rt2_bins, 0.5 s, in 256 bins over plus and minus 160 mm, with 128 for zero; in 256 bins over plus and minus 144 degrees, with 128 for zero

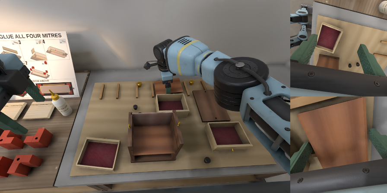R 665 -140 25, 0 -16 -99, 100 0 0, 110. L 369 256 260, 0 1 -100, 100 0 0, 78. Base. Head -3 50. Camera 184 -4 522, 64 -3 -77, -5 -100 0

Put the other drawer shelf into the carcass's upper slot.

0 128 128 128 128 128 128 35 128 128 128 128 128 128 75 128 128 128 128 128
